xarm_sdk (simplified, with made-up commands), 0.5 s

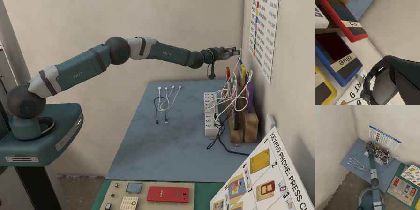R 803 506 252, 100 0 10, 1 99 -11, 0, tips 17 38 107, 20 51 109, 7 46 62. Base. Camera 611 -655 606, -17 87 -46, 99 13 -11
arm.set_servo_cartesian([803.1, 506.5, 251.8, -49.9, 81.4, -50.4])
arm.set_gripper_position(0)
arm.move_thumb(16.5, 37.8, 106.8)
arm.move_index(19.5, 50.6, 108.6)
arm.move_middle(6.8, 45.7, 62.4)
base.move(0.0, 0.0, 0.0)

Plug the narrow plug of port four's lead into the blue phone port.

arm.set_servo_cartesian([803.0, 499.9, 247.5, 5.9, 83.9, 5.0])
arm.move_thumb(20.4, 57.9, 93.8)
arm.move_index(23.3, 32.6, 93.6)
arm.move_middle(6.8, 45.7, 62.5)
